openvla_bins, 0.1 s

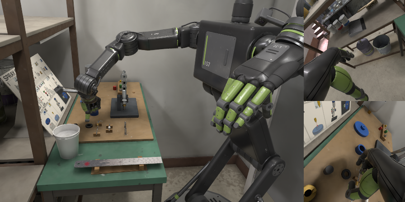R -280 77 987, -3 92 40, -16 -40 90, 27, tips 16 18 106, 16 77 108, 6 44 74, -10 40 66, -21 39 60. L 168 30 408, -4 92 40, 92 -12 37, 96, tips 15 12 123, 21 -106 124, 4 -106 125, -13 -107 122, -28 -104 102. Base. Camera 534, 4 -92 -40

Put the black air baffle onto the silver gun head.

128 129 129 128 128 128 73 128 128 128 128 128 128 128 128 128 128 128 128 128 128 128 128 128 128 128 128 128 255 128 128 128 128 128 128 128 128 128 128 128 128 128 128 128 128 128 128
